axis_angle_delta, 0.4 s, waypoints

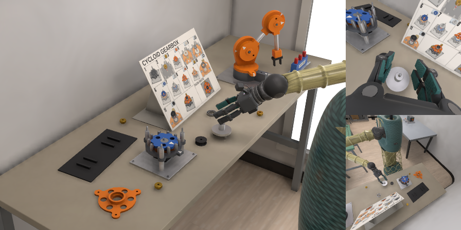R 672 -351 951, 73 32 -60, 40 -92 1, 55. Base. Camera -121 1034 1888, 51 -69 -51, -80 -60 1

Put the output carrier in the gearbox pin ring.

position: 0.0 0.0 -3.8; rotation: 0.60 0.32 0.73 0.5
base: 0.0 0.0 0.0
